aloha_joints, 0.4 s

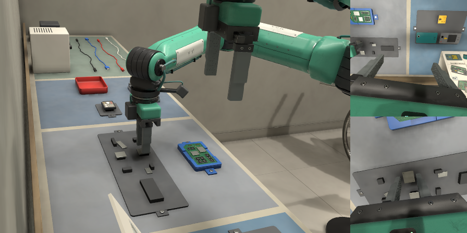R joints 95 59 -99 103 -88 84 -145, 575 -340 31, -1 1 -100, -16 99 1, 34. L joints 119 10 -88 89 -62 97 -99, 498 -61 297, 0 0 -100, 0 100 0, 110. Torso joints 552. Camera 701 462 469, -22 -89 -40, -97 21 8
[2.071, 0.174, -1.538, 1.550, -1.080, 1.693, -1.726, 1.00, 1.653, 1.026, -1.729, 1.797, -1.537, 1.472, -2.533, 0.31, 0.552]

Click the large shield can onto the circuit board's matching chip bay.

[2.071, 0.174, -1.538, 1.550, -1.080, 1.693, -1.727, 1.00, 1.644, 1.028, -1.733, 1.804, -1.550, 1.462, -2.531, 0.31, 0.552]
